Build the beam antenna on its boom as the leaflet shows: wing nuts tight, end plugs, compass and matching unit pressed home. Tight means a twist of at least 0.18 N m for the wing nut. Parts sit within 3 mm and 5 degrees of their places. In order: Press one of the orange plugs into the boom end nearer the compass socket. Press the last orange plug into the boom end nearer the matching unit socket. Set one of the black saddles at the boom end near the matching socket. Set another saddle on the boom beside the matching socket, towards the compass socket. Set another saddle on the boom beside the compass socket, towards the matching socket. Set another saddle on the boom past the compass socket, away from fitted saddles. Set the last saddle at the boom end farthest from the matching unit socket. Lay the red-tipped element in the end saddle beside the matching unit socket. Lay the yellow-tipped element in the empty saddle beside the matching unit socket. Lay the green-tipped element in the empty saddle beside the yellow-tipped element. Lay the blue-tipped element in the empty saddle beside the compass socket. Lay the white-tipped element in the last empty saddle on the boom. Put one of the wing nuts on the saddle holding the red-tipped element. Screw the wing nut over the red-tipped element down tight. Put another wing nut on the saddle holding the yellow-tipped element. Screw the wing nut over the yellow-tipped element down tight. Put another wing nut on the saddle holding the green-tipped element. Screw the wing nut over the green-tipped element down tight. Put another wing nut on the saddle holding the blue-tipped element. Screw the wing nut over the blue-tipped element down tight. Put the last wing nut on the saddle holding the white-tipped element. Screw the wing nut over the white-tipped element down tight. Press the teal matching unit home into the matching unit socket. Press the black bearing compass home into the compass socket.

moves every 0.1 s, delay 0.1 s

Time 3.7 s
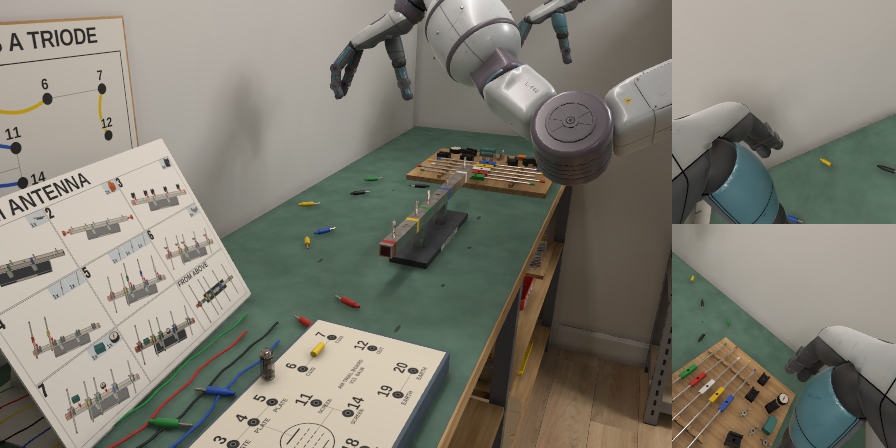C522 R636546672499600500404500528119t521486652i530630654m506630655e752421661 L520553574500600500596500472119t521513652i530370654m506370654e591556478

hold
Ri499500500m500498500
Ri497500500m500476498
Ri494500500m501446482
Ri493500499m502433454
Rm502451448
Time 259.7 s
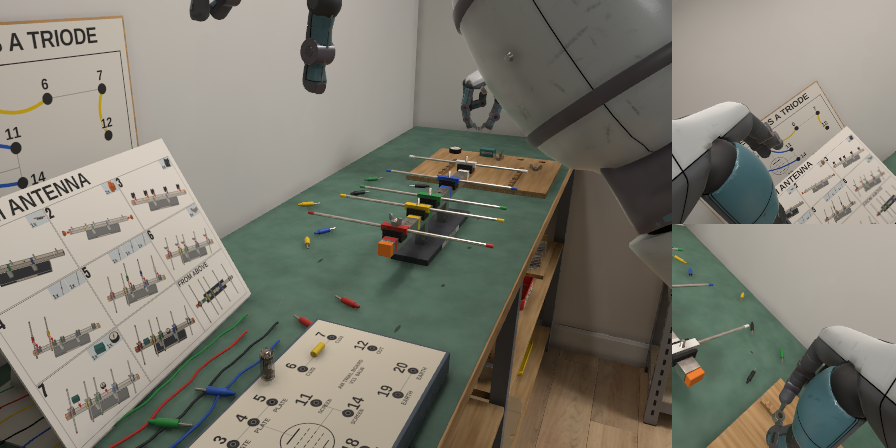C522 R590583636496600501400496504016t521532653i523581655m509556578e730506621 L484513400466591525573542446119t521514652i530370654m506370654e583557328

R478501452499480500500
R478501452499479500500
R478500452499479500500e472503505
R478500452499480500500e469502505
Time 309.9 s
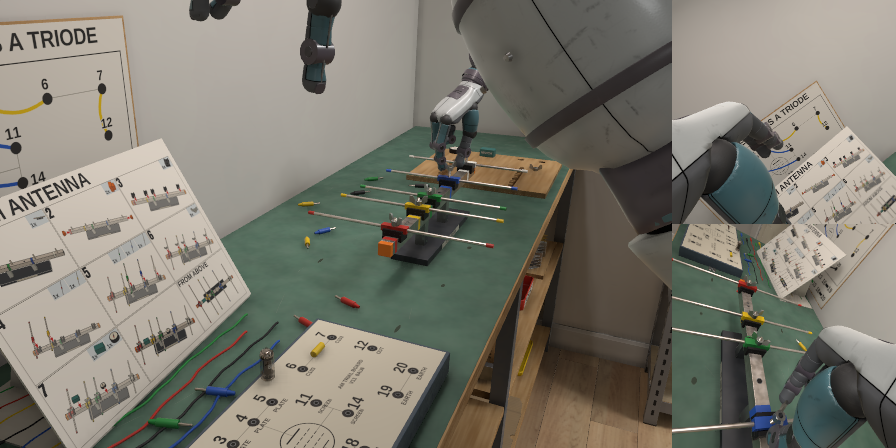C522 R561590567497600498415496447015t521532653i523581655m509555579e691532621 L483513400466591525573542446119t521514652i530370654m506370654e583557328

R500504500
R500504500
R500505500
R500504500
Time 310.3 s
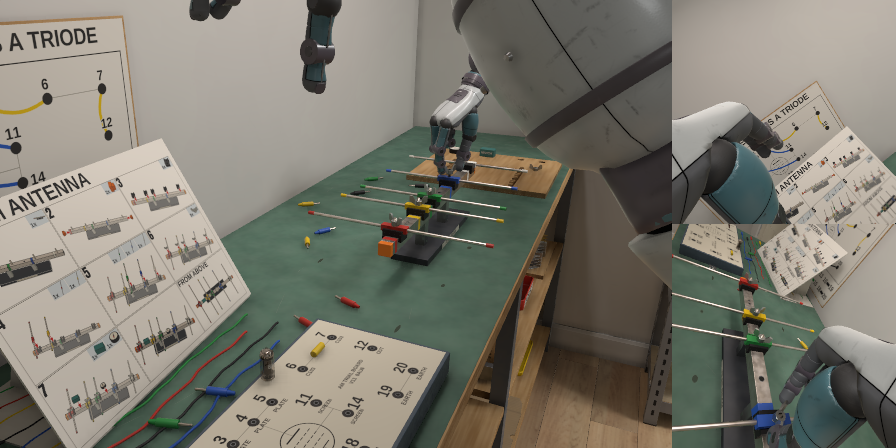C522 R561592567497600498415496447015t521532653i523581655m509555579e691533621 L483513400466591525573542446119t521514652i530370654m506370654e583557328

Rt502512498m500501499e501497501
hold
hold
hold
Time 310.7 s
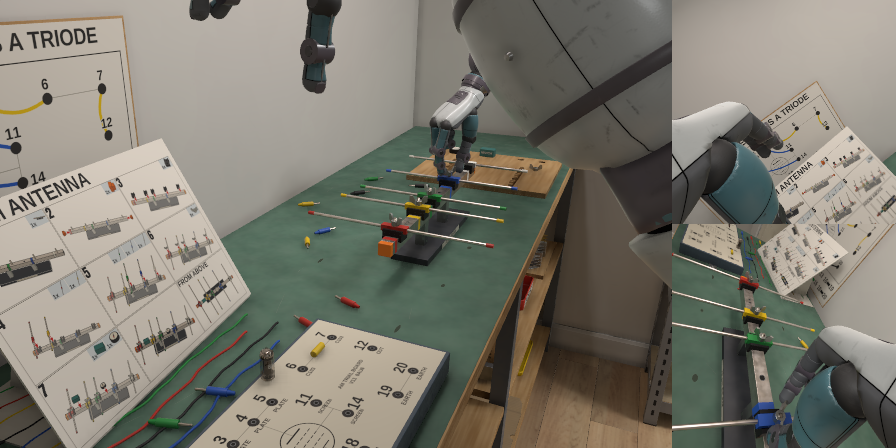C522 R561593567497600498415496447016t521532653i523581655m509556578e691532621 L483513400466591525573542446119t521514652i530370654m506370654e583557328

Rt501506499i501494499
Rt500500499i500499500
Rt500499500i500501500
hold
Rt500499500i500501499
Rt500499500i500501500
Rt500495500i499505500m500500501
Ri499507500m500499506
R500500500t500497500i499505500m500500507
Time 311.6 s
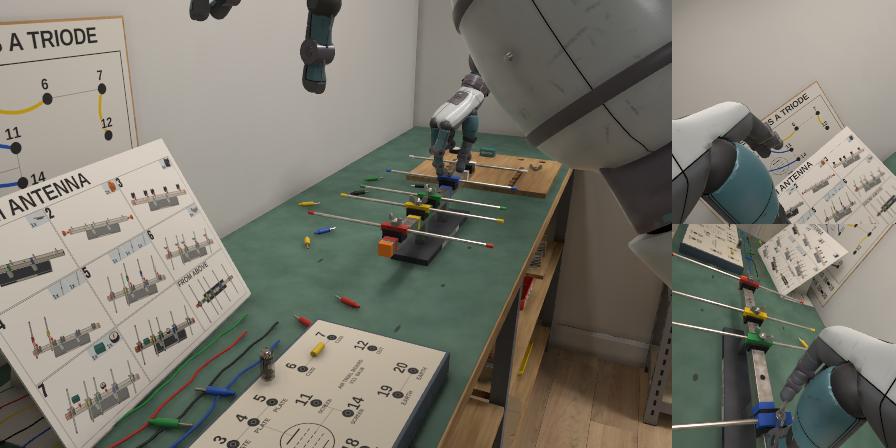C522 R561593567497600498415496447023t521528653i522586655m509556579e691532621 L483513400466591525573542446119t521514652i530370654m506370654e583557328

Ri500502500m500500507
R506500499m500500507
R516499498501500498500m500499506
R514498502502500498500m500499505
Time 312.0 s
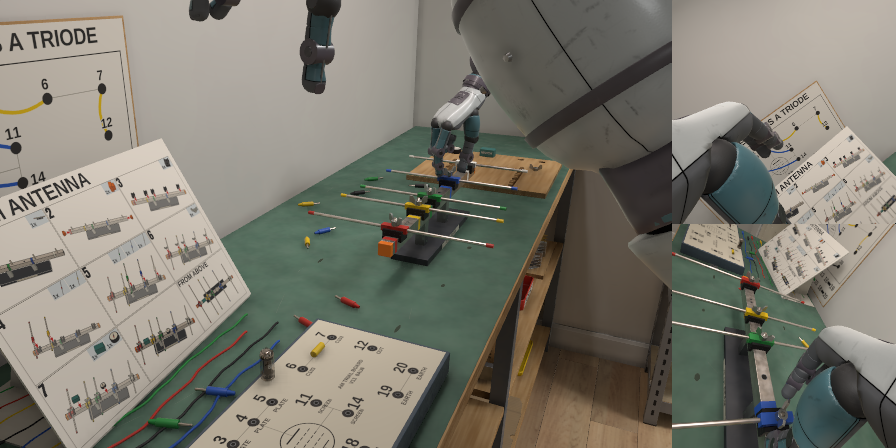C522 R563593567497600498415497447026t521526653i522590655m509555588e692532621 L483513400466591525573542446119t521514652i530370654m506370654e583557328

R499498510i500499500m500500502
R491500519m500500502
R497501525
R510501522500501499500
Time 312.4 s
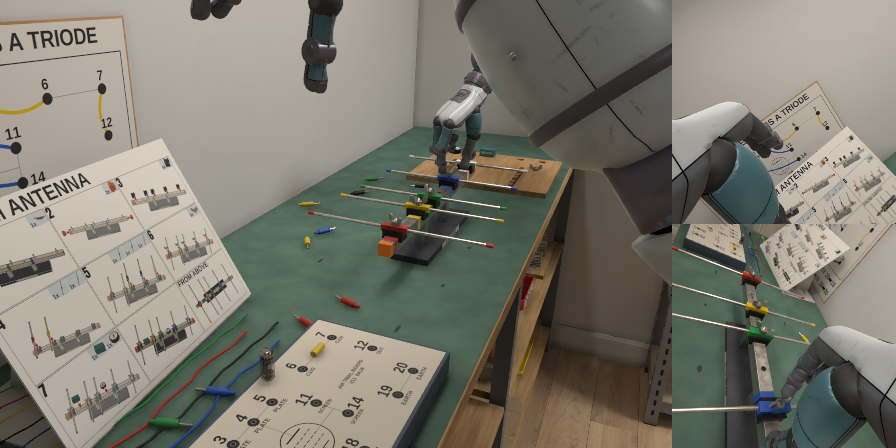C522 R563592571499600499416499447026t521526653i522590655m509554592e693531621 L484513400466591525573542446119t521514652i530370654m506370654e584557328

R522500512i499498499
R525500497
R520500485i500496499
R507500477i500496499
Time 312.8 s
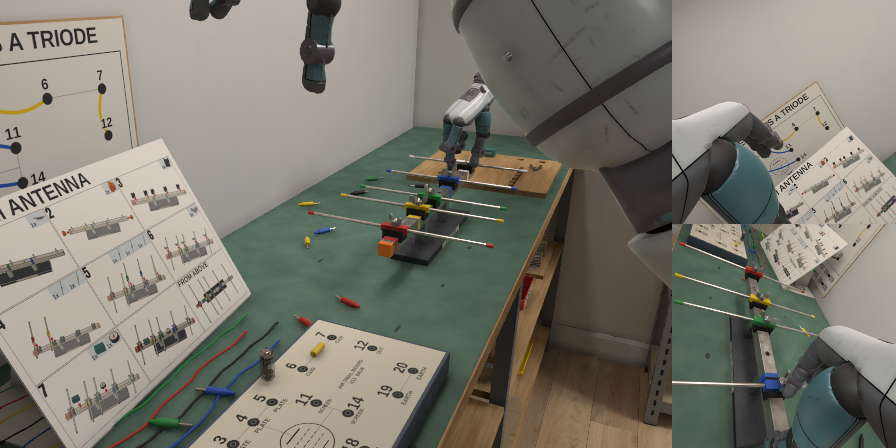C522 R571592575499600500415499448026t521526653i522591655m509554593e700529622 L484513401466591525573542446119t521514652i530370654m506370654e583557328

R492501475i500497500e485503499
R480501483
R474501497i499502501
R479501511i499505501
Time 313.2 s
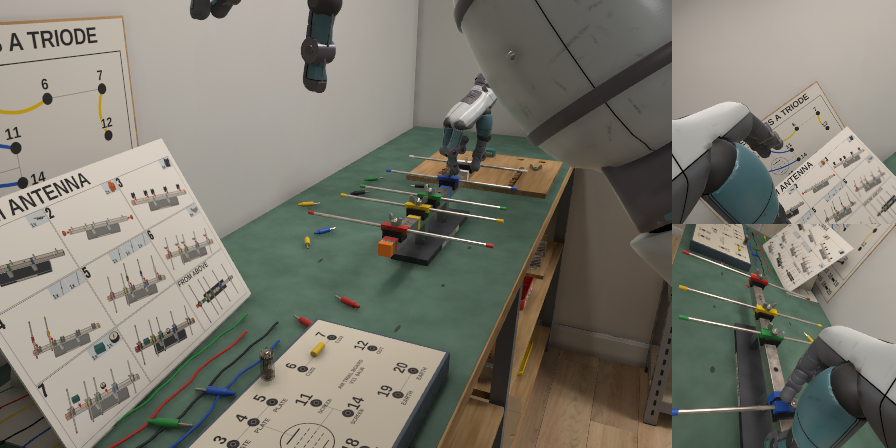C522 R568592567500600500415499447023t521526653i523584654m509554593e697530621 L484513400466591525573542446119t521514652i530370654m506370654e584557328

R489500522
R502500525i499505500
R516500520
R524500507
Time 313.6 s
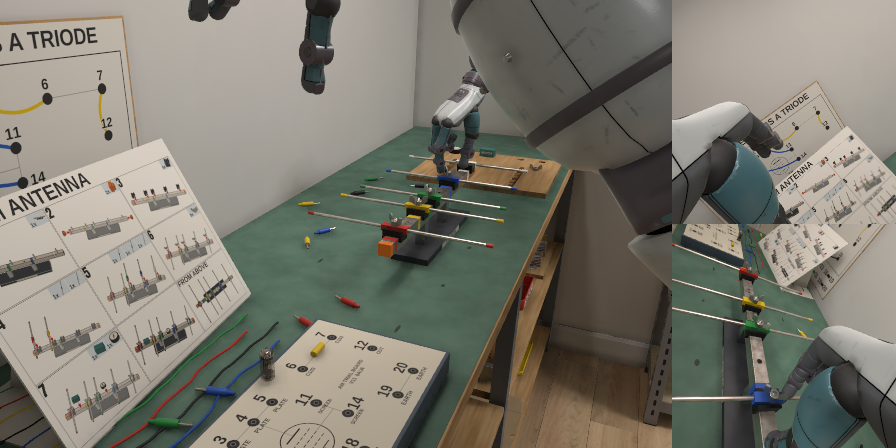C522 R565593574500600499415499447027t521526653i522592655m509554593e694531621 L483513400466591525573542446119t521514652i530370654m506370654e584557328

R524500493i500497500
R515501482i500495500
R502501474i500495500
R488501477i500497500
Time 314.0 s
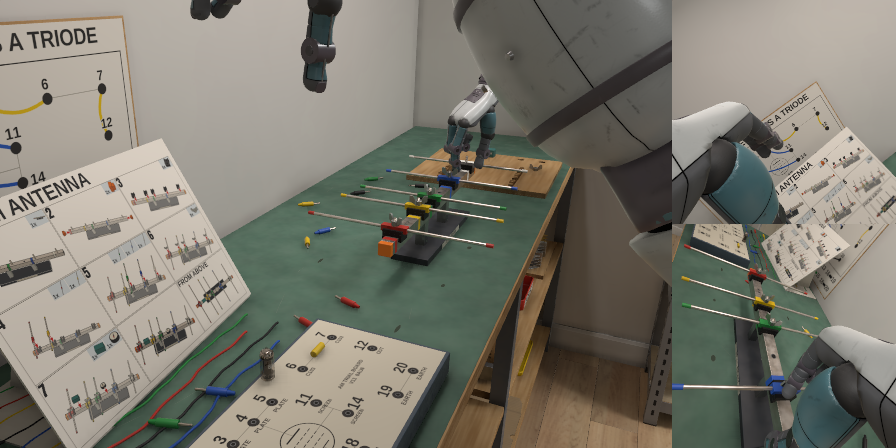C522 R572593572499600500415499448025t521526653i522589655m509554593e702528622 L484513401466591525573542446119t521514652i530370654m506370654e583557328

R478501487e475506499
R476501501
R481500515i499504500
R493499523
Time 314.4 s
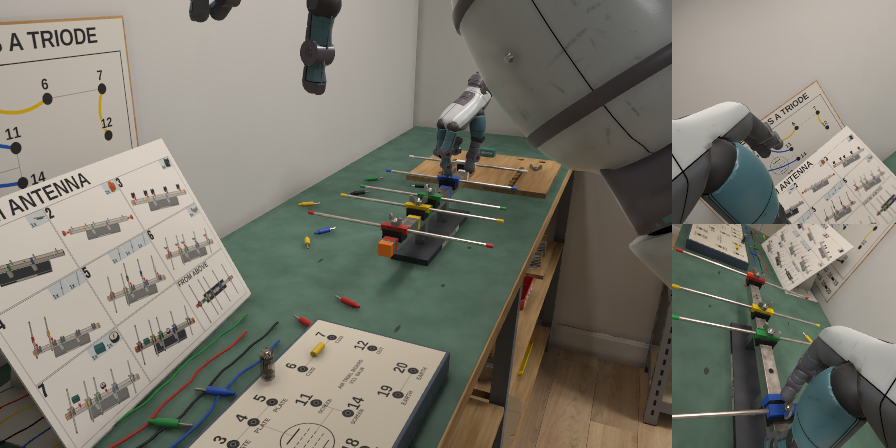C522 R565593568500600499415500447024t521526653i522586655m509554593e694531621 L483513400466591525573542446119t521514652i530370654m506370654e583557328

R507500525i499503500
R518500517
R525500503
R521501489i500497500
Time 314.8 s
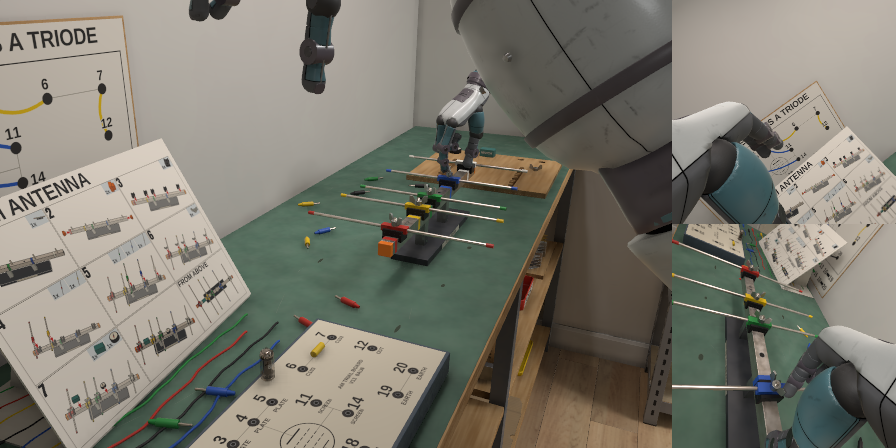C522 R568593576499600499415499447027t521526653i521593655m509554593e697530622 L483513401466591525573542446119t521514652i530370654m506370654e583557328

R512501478i500496499
R498501475i500496499
R484501479i500498500
R476501492e475506498
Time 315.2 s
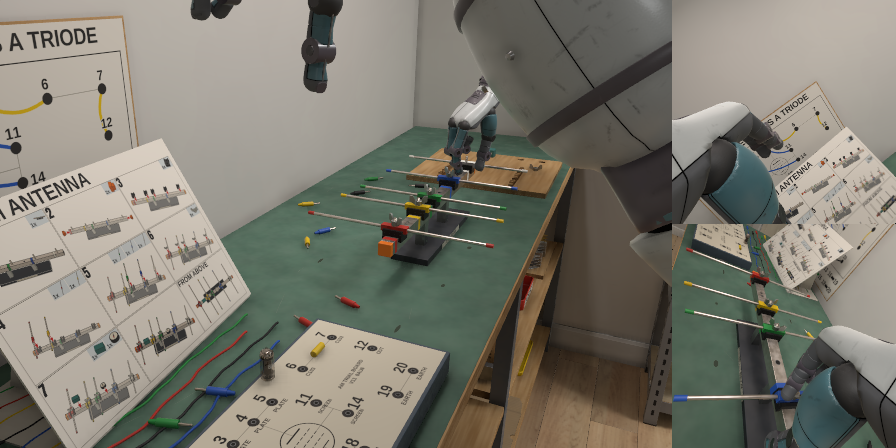C522 R571593568499600499415499448024t521526653i522586654m509554593e700529622 L484513401466591525573542446119t521514652i530370654m506370654e583557328

R476501506i499503501e479502499
R484500518i499504500
R498500525i499504500
R511499522i499502500
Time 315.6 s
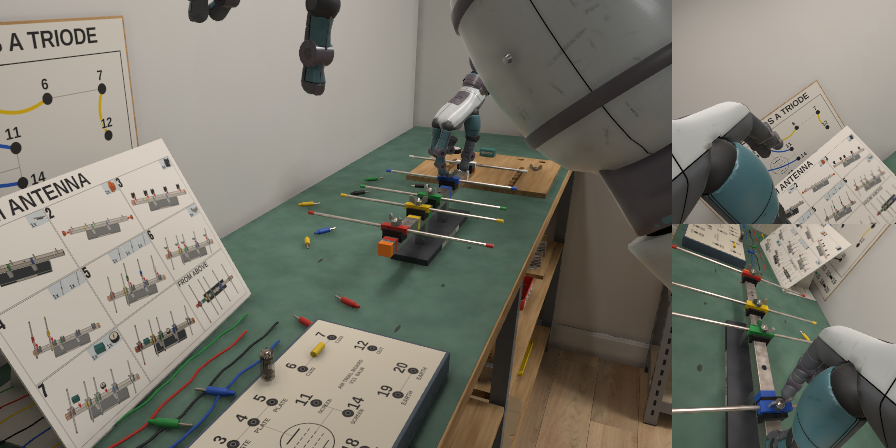C522 R563593571500600499415500447025t521526653i522589655m509554593e692531621 L483513400466591525573542446119t521514652i530370654m506370654e583557328

R522500513
R524501497
R519501485i500496500
R506501477500495500500
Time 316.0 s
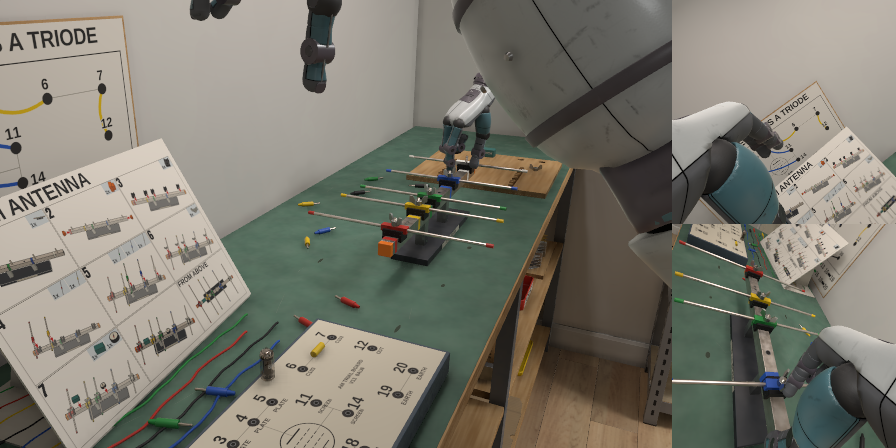C522 R571593575499600500415499448027t521526653i522592655m509554593e700529622 L484513401466591525573542446119t521514652i530370654m506370654e583557328

R491501478500488500500i500496499
R478501487500483499500
R471501500500481499500
R475500507500484500500i499504501
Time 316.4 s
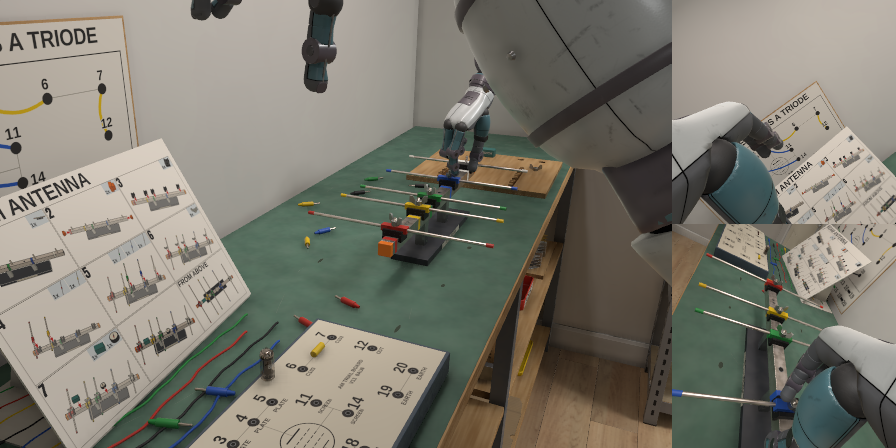C522 R567593568499600500425499434023t521526653i523585654m509554593e695531621 L484513400466591525573542446119t521514652i530370654m506370654e583557328

R486500506i499505501
R495499503500498500500i499504501e493498500
hold
hold
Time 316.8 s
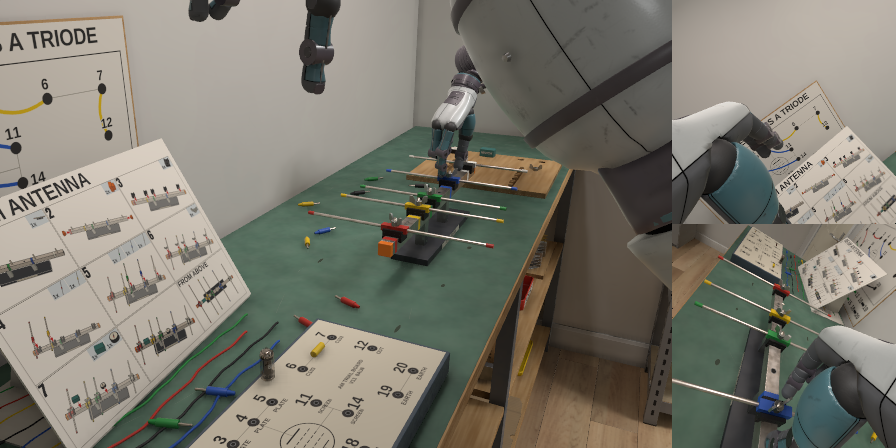C522 R562593570499600499433499426026t521526653i522591655m509554593e687533620 L483513400466591525573542446119t521514652i530370654m506370654e583557328

R500501500500500500500
R499501497t500504500i500498500
R497501493t500507500
R497501491t500510500
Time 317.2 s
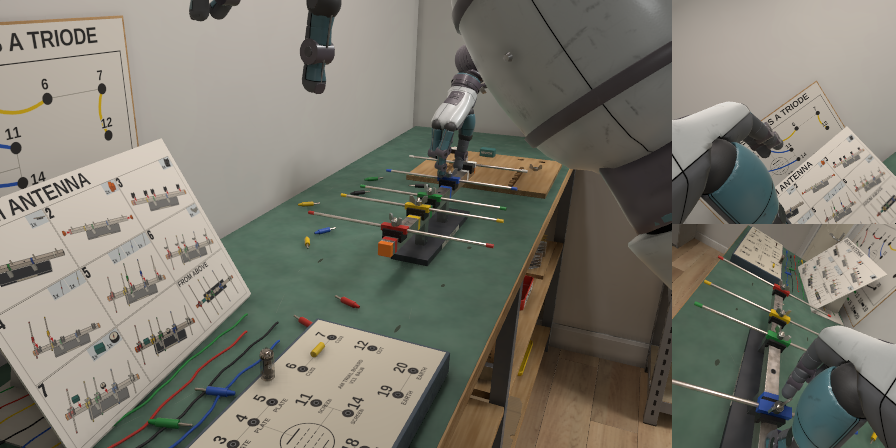C522 R562593569499600499433499426024t521528653i522590655m509554593e686533620 L483513400466591525573542446119t521514652i530370654m506370654e583557328

Ri500497499
Rt501506498i502488498m500500499
Rt500499500i500497500m499500500
Rt500501500i500497500
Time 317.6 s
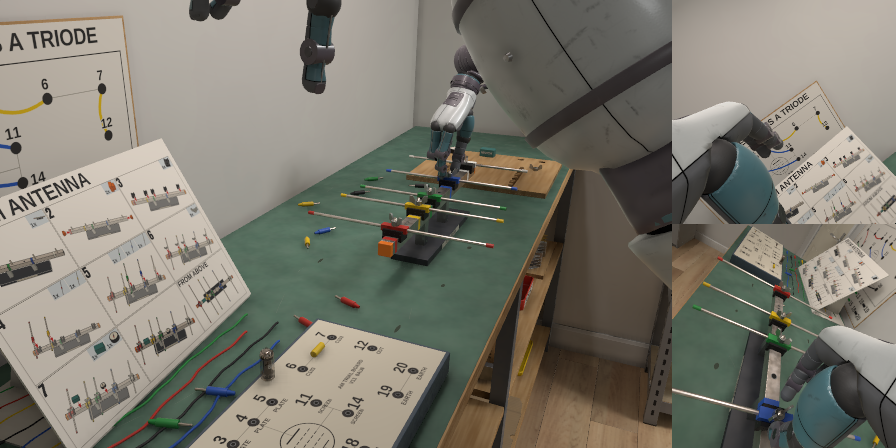C522 R561594567499600500433499426011t522538652i523583654m509554592e685533620 L483513400466591525573542446119t521514652i530370654m506370654e583557328

Rt500500501i500498501m500500501
R500500500500504500500t500502500
R500500500500510500500t500503500i501496500
R500500500500518500500t500503500i501494500
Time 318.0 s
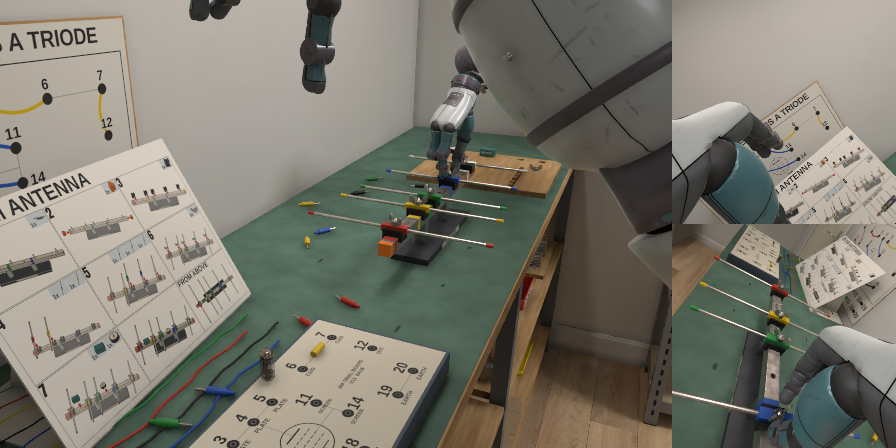C522 R561594567500600499430499429010t521537653i523581655m509554593e685533620 L483513400466591525573542446119t521514652i530370654m506370654e583557328

R500499500500527500500t501512497i502487496m500500498
R501499499500532500500t503523492i504476491m500499496
R501500500500535501500t503523492i504477491
R501500500500536501500i502484495m500500496
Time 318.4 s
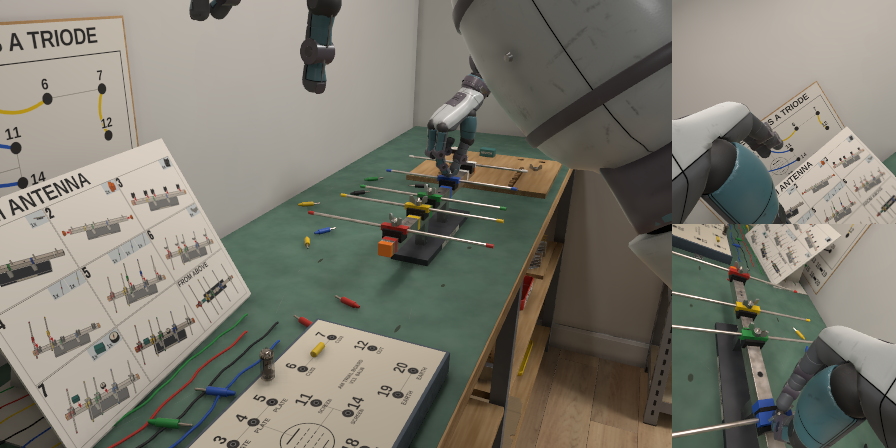C522 R561593567500600499408500460000t520548650i526567651m509554590e690533621 L484513400466591525573542446119t521514652i530370654m506370654e583557328

R501501500501538500500t503510497m500500496
R500502500501538500500t504505499i500491497m500500496
R500502501501537500500t505502500i501494498m500500496
R500502502501535501500t505498501i500499499m500500496
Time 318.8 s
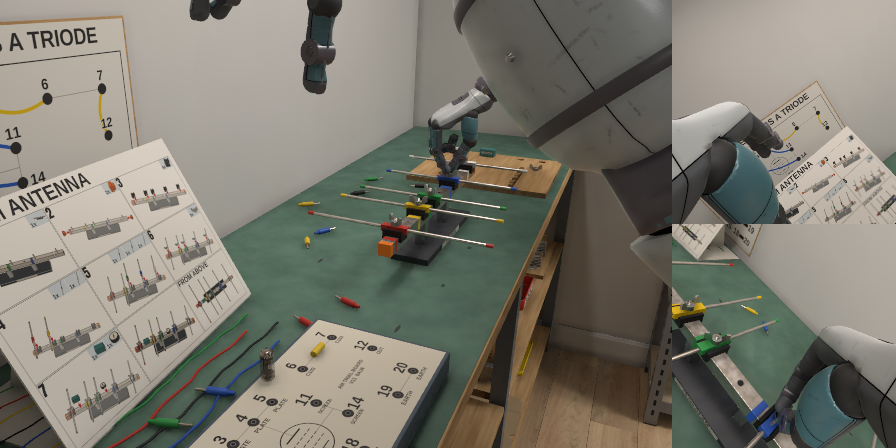C522 R561593567500600499401500512000t517554649i525566652m509554586e691536620 L484513400466591525573542446119t521514652i530370654m506370654e583557328

R501502501501533500500t505495502i500503500m500500496
R501502501501530500500t505492503i499506501m500500496
R501502501501527500500t505491503i498507502m500501498
R501502501501523499500t505491504i498506503
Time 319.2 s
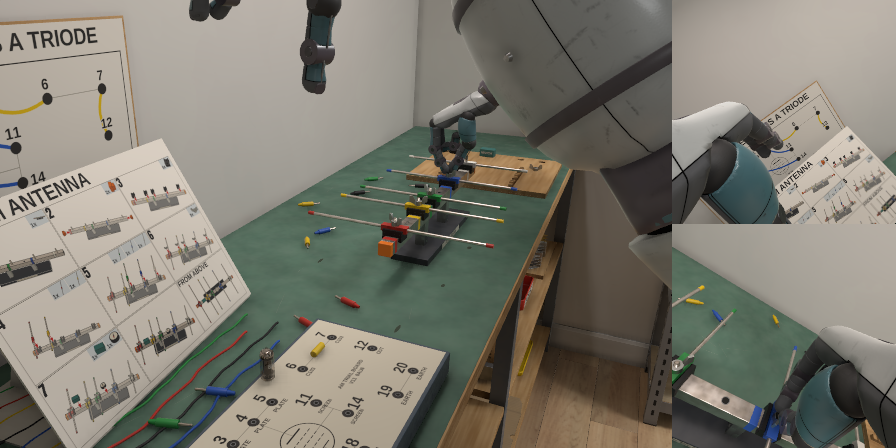C522 R561593566499600499415500553000t516553649i526566651m509554581e684544616 L483513400466591525573542446119t521514652i530370654m506370654e583557328

R501502501501520499500t506491504i498507503m500501502
R502502501501517499500t506490504m500500504
R502503501501512499500m500500505
R502503501501508499500t507490504i498509503m500500504e492502497
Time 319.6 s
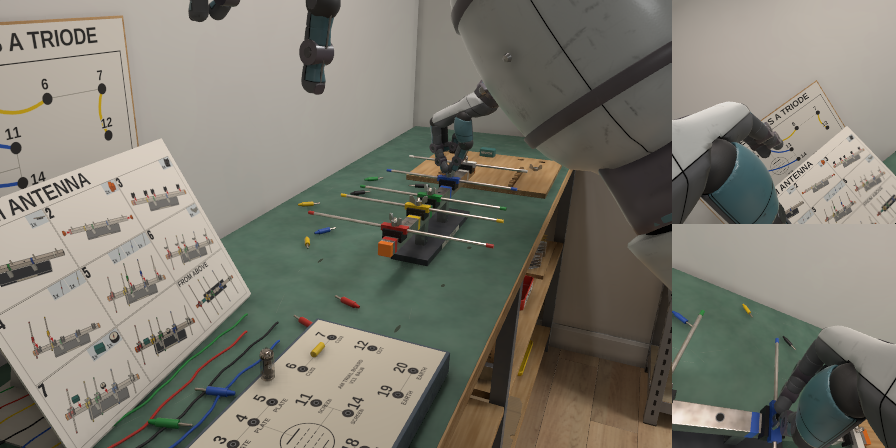C522 R561593566499600499432500573000t514552649i526566652m509555583e677549613 L483513400466591525573542446119t521514652i530370654m506370654e583557328

R502503501501506499500m500500504
R502503501501505499500
R503503501500505499500t507489504m500500503
R503503501500504499500
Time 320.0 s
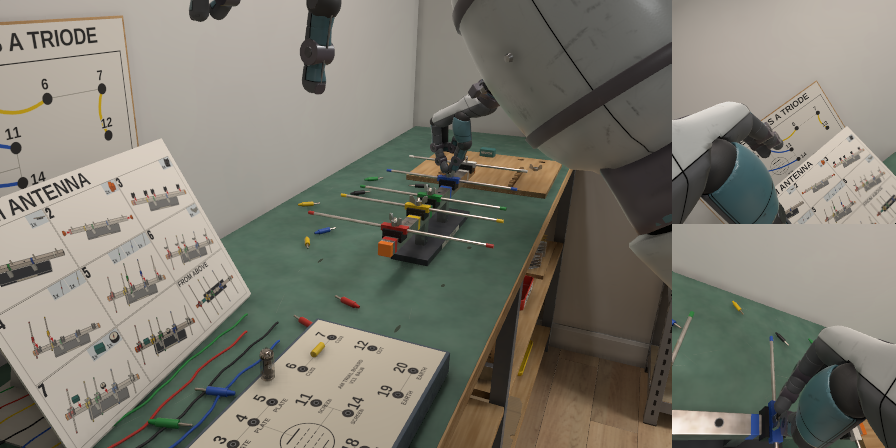C522 R561593566500600499437500578000t514552650i526565652m509555588e674550612 L483513400466591525573542446119t521514652i530370654m506370654e584557328

Rm500500502
Rm500500502
hold
hold
R503503501500506500500
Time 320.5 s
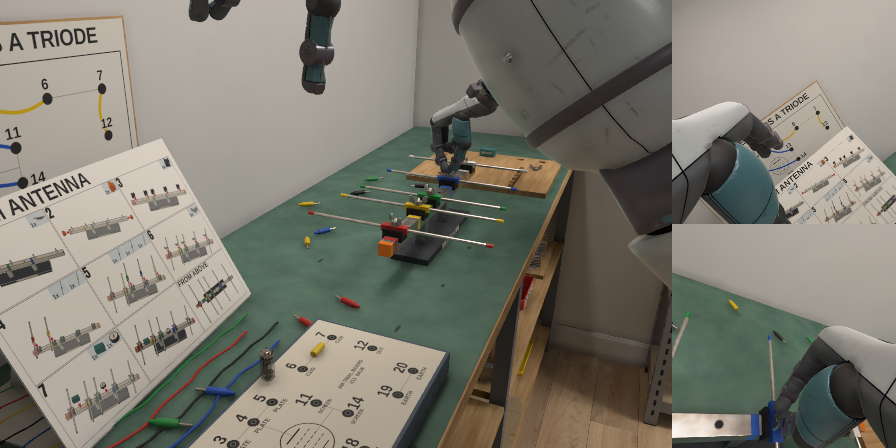C522 R561593566500600499439500579000t514552650i526565652m509555591e673550612 L483513400466591525573542446119t521514652i530370654m506370654e584557328

R503503501500512500500
R503503501500515499500
R503503500501514499500
R503503500501510499500
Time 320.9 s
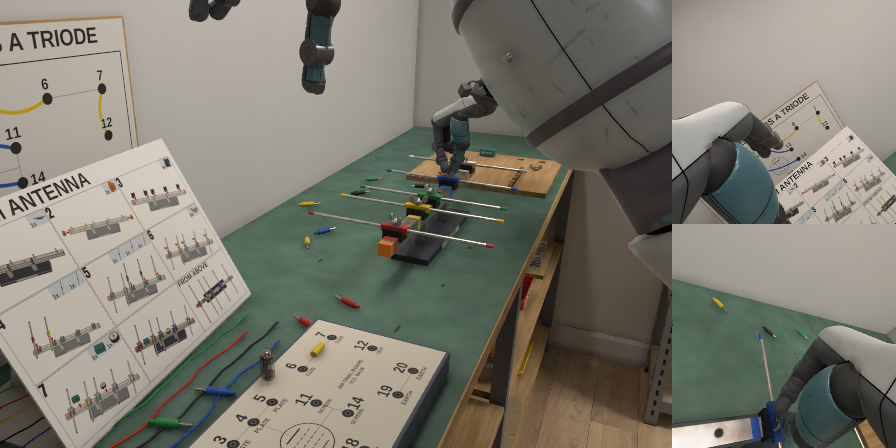C522 R561593567499600499451501587000t513551650i526565652m509555591e670552610 L483513400466591525573542446119t521514652i530370654m506370654e583557328

hold
hold
R501500500500500500500
hold
